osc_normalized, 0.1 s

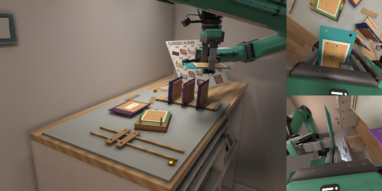R 401 98 204, -58 81 -1, 1 0 -100, 5. L 408 150 210, 2 -1 -100, 58 -81 2, 104. Base. Camera 94 936 335, 59 -76 -29, -79 -61 0

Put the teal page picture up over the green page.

[0.000, 0.000, 0.000, 0.000, 0.000, 0.000, 0.60, 0.003, -0.002, 0.003, -0.005, 0.004, -0.006, -0.79, 0.000, 0.000, 0.000]
